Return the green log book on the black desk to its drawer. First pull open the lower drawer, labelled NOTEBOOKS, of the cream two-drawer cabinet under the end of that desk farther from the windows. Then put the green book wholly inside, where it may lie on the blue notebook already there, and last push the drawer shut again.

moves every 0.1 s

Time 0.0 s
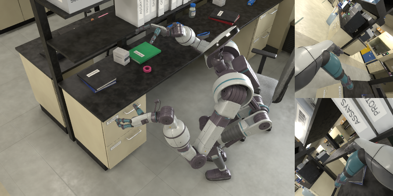C544 R492793711428521434431478569119t521486652i530630654m506630655e608865791 L468826553433526569567481572119t521513652i530370654m506370654e576910535

hold
R500498500 L500498500
R501494500e495503495 L500494500e499495501
R501489500e492503491 L501489500e500490503
R501485500e492498491 L501484500e501485503
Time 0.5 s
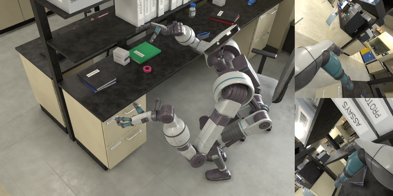C544 R493789711428521434431478569119t521486652i530630654m506630655e606865790 L468822553433526569567481572119t521513652i530370654m506370654e575908535

R500481500500500500500e493493492 L500481500e500481503
R500476500e492488492 L500477500e498478503
R500473500e490485494 L500473500500500500500e496476502
R500474500e491484494 L500474500e497477501
R500476500e493484495 L500476500e498478502
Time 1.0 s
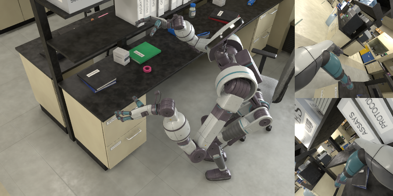C544 R493776711428521434431478569119t521486652i530630654m506630655e601859786 L468809553433526569567481572119t521513652i530370654m506370654e574896536

R500478500e495485495 L500478500e499479502
R500479500500500501500e496485495 L500478500e500479502
R500478500e496485495 L500478500e500479502
R501479500e496485495 L500479500500500501500e501480503
R501480500e496485495 L500480500e501481503
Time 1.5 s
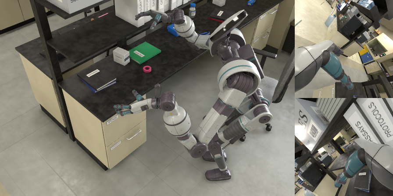C544 R493764711428521434431478569119t521486652i530630654m506630655e599850783 L468797553433525570567482572119t521513652i530370654m506370654e573884538

R500479500e495484495 L500479499e499479502
R500479500e496484495 L500479499e499479502
R500480500e497485495 L500480500e501479503
R500480500e497484494 L500479501e501479503
R500478500e496483494 L501477500e500477503
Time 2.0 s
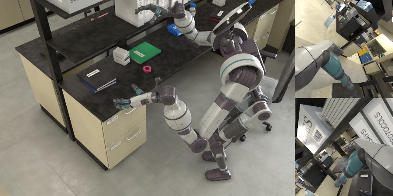C544 R493752711428520434431478569119t521486652i530630654m506630655e597842780 L468785553433525570567482572119t521513652i530370654m506370654e573873539

R501477500e497483494 L501477500e501477503
R501478500e498484493 L500479500e502477504
R501478500e498484492 L500478500e502477504
R500478500e498484492 L500478500e503477504
R500479500e499484491 L500479500e505477505
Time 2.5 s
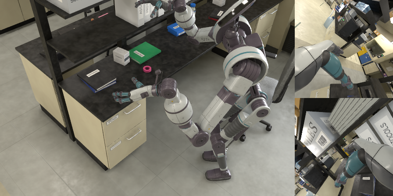C544 R493740711428520434431478569119t521486652i530630654m506630655e596833776 L469773553433525570567482572119t521513652i530370654m506370654e574861541

R500480500e500485490 L500481500e506477506
R500481500e500486489 L500480500e506477507
R499483500e502488487 L500484500e508478508
R498489500e505491486 L500490500e512481509
R498495500e503496487 L499496500500500499500e509488507
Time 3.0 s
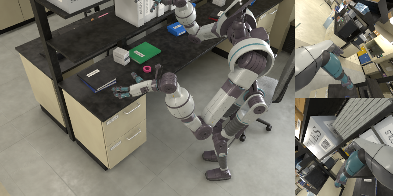C544 R493732711428520434431478569119t521486652i530630654m506630655e597826770 L469765553433525570567482572119t521513652i530370654m506370654e578849545

R498501500500500499500e499502490 L499501500e504496505
R498503500e496503495 L499504500
Re496500499
hold
hold
